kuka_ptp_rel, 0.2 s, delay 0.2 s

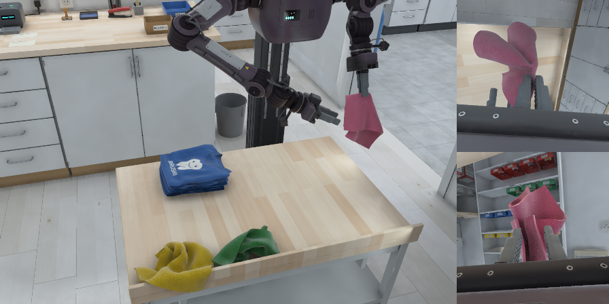R joints 72 54 -107 107 -1 11 63, 492 -6 1020, 29 88 -38, -95 31 0, 33. L joints 112 28 -106 113 -73 -13 82, 515 67 1114, 47 -2 -88, 88 -3 47, 5. Torso joints 833. Base. Camera 1561 -694 1713, -79 24 -56, 28 96 2

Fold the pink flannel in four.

R: PTP_REL {A1 0.10, A2 -0.83, A3 0.53, A4 -1.71, A5 -0.42, A6 0.94, A7 0.42}
R: GRIP(31.0)
L: GRIP(6.9)
